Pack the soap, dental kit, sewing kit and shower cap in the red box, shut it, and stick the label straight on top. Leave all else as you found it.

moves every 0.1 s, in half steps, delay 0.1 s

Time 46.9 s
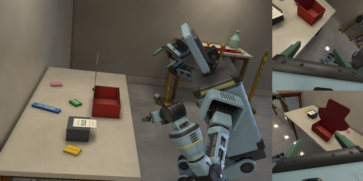C525 R556632650431548446428460557110e600664730 L541664532476558578587477544110e600689465

hold
R500494500 L500494500
R502482500e506480502 L500482500e506476492
R502468500e512464505 L502468500e512456491
R502454500500500502500e512452503 L502454500500500502500e510444491
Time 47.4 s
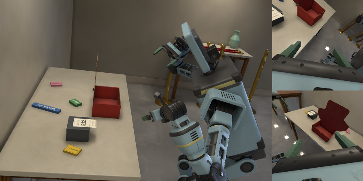C525 R556629650431548446428460557110e600662730 L541661532476557578587477544110e601687465

R500446500e504448500 L500446500e507438488
R500448500e502450498 L500450500e504442490
R500456500e506456500 L500456500e504452494
R500462500e508460500 L500462500e504458498
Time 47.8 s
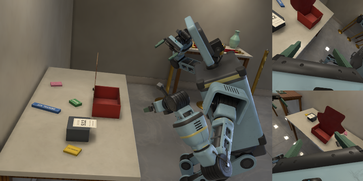C525 R556618650430548446428460557110e601651731 L542649532475557578587478544110e602674462

R500462500e508460500 L500462500e506456496
R500460500e508458500 L500460500e506452496
R500460500e510458500 L500460500e506452496
R498468500e512464501 L500466500e508456498
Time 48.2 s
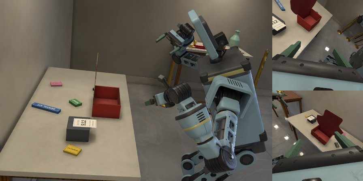C525 R557609650431548446428460557110e603642731 L542641532475557578587478544110e603664462

R498482500e518474503 L498480500500500498500e512466501
R498496502500500498500 L498496500e510482500
R498502502
hold
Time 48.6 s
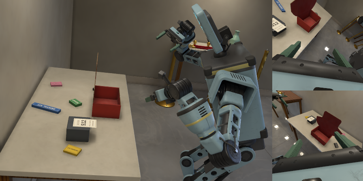C525 R556606651431548446428461557110e607636731 L541638532476558578587477544110e605656461

hold
hold
B501500501
B507497506
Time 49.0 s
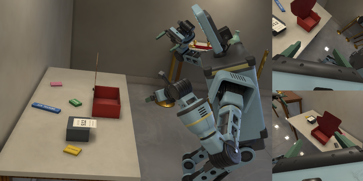C525 R556606650431548446428461557110e606636731 L541637532476557578587477544110e605657461

B517492515
B528487526
B538482535
B547479542
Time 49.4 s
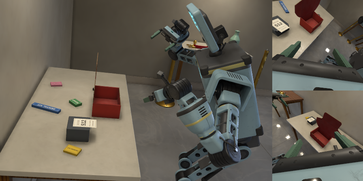C525 R545606650434548442425460553110e594636733 L538637531471557577584477549110e605657463

B553477547
B557476551
B558475553
B557476552
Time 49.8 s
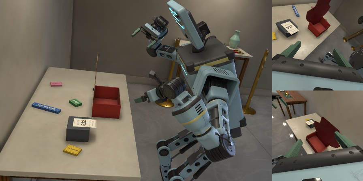C525 R516606647443548433418461541110e554636736 L526637528460557572576477561110e603657471

B554477549
B548479544
B541482538
B531486529
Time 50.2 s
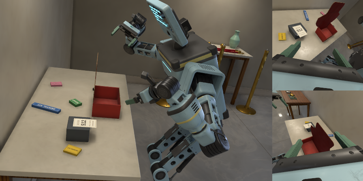C525 R488606640454548426413461529110e512636733 L515637523451558565566477571110e600657478

B521490520
B510495509
hold
hold
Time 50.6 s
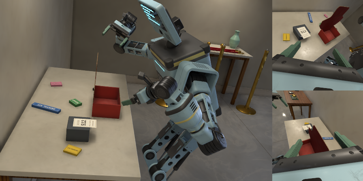C525 R478606636458548423411461524110e494636730 L511637521447558563563477574110e599657481

hold
hold
hold
hold
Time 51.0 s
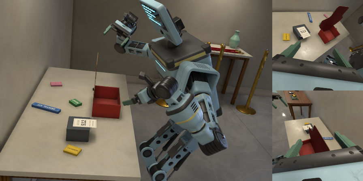C525 R479606636457548424411461524110e495636730 L512637521447558563563477574110e599657481

hold
R485516519500506498466 L482518495496496498466
R466534540498512494500 L458540490492494494500
R451550558496516490500 L440558489488492491500
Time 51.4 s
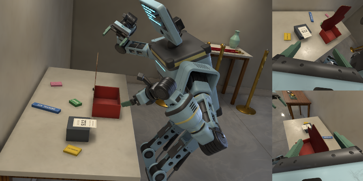C525 R477608639456549425412462527098e496637732 L509640520447559561561477576102e599656481

R443560567497520488500 L429568485484488491500
R438564571497522488500 L425572482484488491500e462476490
R437564569497524488500 L425572480484486491500e444508501
R433566565497526486500 L423574480484486491500
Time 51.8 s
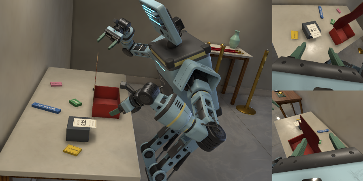C525 R464621653449551430414471541076e510644744 L494655517448569549553482582076e594649478

R431568561497528484500 L423574480482488491500
R429570555495530484500 L423574482483486489500
R427572551495530482500 L423574482483486489500
R426574546497530482500 L423572482484486491500
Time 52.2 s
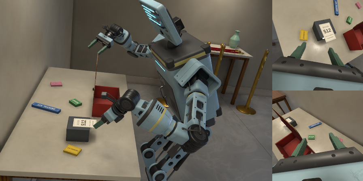C525 R449636665443556440421483560076e519648749 L478672512450579535544488589076e578656481

R424574540499530480500 L423572482484486491500
R424576534501526482500 L423572482482488491500
R424576532503524482500 L427570482484488491500
R426578530503524482500 L443556485488490491500
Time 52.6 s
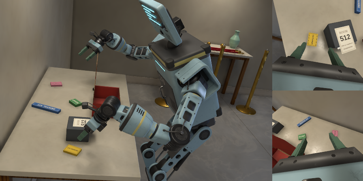C525 R432653673440564452434494575076e517653746 L461688508454586521535496594076e562662488

R427578528505522482500 L458538490490492496500
R427578524507520484500 L478518495494496498500
R427578522507520484500
R429578523507520482500 L500500500
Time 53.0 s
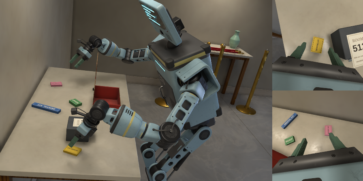C525 R415670679442573464446499584076e509658737 L454695506456589514531500595076e553663493

R429578523507520482500
R427578522507518484500
R429574521507518484500
R443558517507514488500
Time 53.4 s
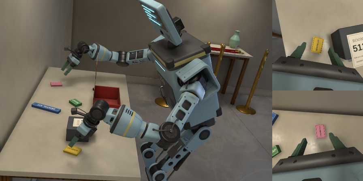C525 R399688684449582476459501591076e499660725 L454695506456589514531500595076e553663493

R461540512504510492500
R480518505502506496500
R494504500
hold
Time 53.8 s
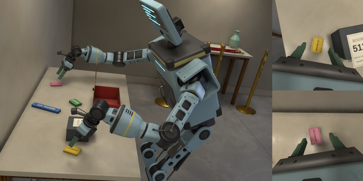C525 R391695686452586482465500594076e492659715 L454695506456589514531500595076e553663493

hold
R498514490 L498520502
R497532480 L494542506500498500500
R495548480 L492554508
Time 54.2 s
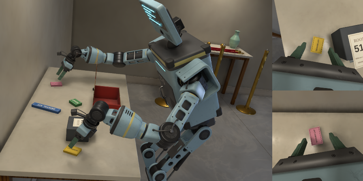C525 R391697685452586482465500594076e492659714 L454698507456589514531500595076e553664494

R491552486500498500500 L490554508
R490544494 L494544506500500502500
R494526496 L496528504
R498510498 L498514500
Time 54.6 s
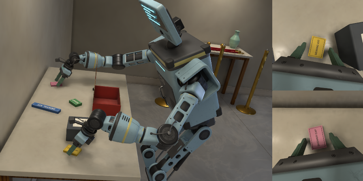C525 R390707682452586481464500593076e491662709 L452708508456589514530500595076e553668496

R500504500
hold
L500500500
R500500500500500500470 L500500500500500500470
hold
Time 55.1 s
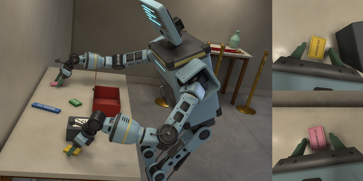C525 R390708682452586481464500593076e491662709 L452709508456589514530500595076e553668497

hold
hold
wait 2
R500498500500500500496 L500498500500500500496
R500484500 L500484500
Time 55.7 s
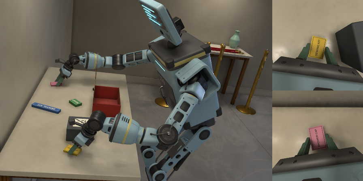C525 R390708682452586481464500593049e491662709 L452709508456589514530500595049e553668497

R500464500 L500466500
R504448502 L504448498
R510442504 L510442498
R510452504 L510450496
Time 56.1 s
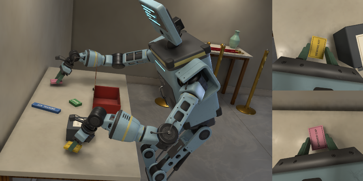C525 R390701682452586482464500593049e491660711 L452703508455588514530500595049e553666495

R508466502 L508466496
R504482500500500500500 L502482498
hold
L500500500
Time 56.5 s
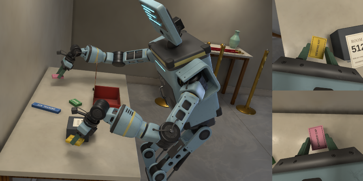C525 R392693683452586482464500593049e492658714 L454695507455588514530500595049e553663493

hold
L504498504
L515486519500496498500
L528472537500494498500
L541458556500494498500
